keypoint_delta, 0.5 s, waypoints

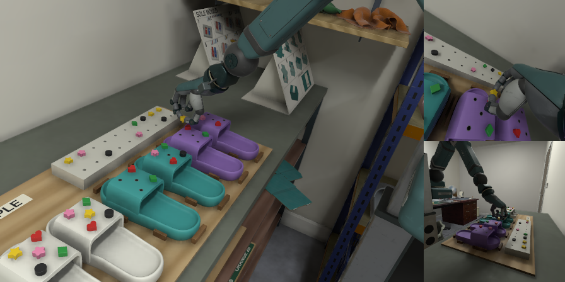R -5 422 811, -7 100 -4, -69 -2 72, 6, tips 18 32 106, 18 60 108, 6 44 67. Base. Camera 518, 8 50 86, 99 -16 0

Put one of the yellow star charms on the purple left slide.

R507504478493500499499500493t500501499i501497499m500500501 B500500500
